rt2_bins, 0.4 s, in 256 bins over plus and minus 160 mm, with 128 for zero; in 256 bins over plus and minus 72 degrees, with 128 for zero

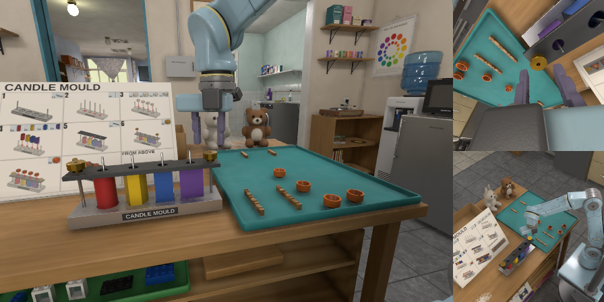R 397 236 145, -1 0 -100, 44 90 0, 37. Base. Camera -26 321 232, 94 -23 -25, -24 -97 -1

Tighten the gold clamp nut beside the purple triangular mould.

0 127 127 128 128 128 129 124 128 128 128
